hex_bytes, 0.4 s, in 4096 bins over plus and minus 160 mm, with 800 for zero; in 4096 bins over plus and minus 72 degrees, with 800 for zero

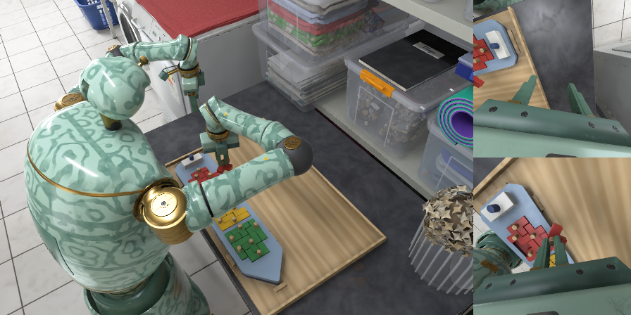R -108 908 810, 0 100 0, 98 0 21, 10. L -204 843 1034, 0 100 -1, -6 1 100, 60. Base. Camera 1014, -5 74 67, 100 7 0

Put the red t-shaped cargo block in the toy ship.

6D448781C7FE7FE3DAFF980080080080080080073B800800800
